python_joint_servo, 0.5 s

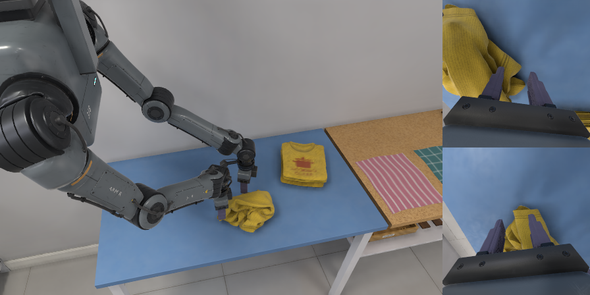R joints 18 -7 -44 48 -18 -64 60, 387 31 871, 0 0 -100, 0 100 0, 46. L joints 28 -7 -12 31 1 -60 -12, 514 133 870, 0 0 -100, 42 91 0, 46. Torso joints 728. Base. Camera 289 -695 1895, 11 72 -68, 98 -19 -4
right.servo_j([0.307, -0.114, -0.768, 0.841, -0.314, -1.118, 1.050])
right.gripper.move(0.046)
left.servo_j([0.490, -0.114, -0.205, 0.539, 0.012, -1.039, -0.210])
left.gripper.move(0.046)
torso.move(0.728)
base.move(0.000, 0.000, 0.000)

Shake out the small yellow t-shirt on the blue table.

right.servo_j([0.380, -0.174, -0.797, 0.609, -0.286, -0.974, 1.038])
right.gripper.move(0.043)
left.servo_j([0.659, -0.148, -0.190, 0.180, 0.003, -0.849, -0.196])
left.gripper.move(0.043)
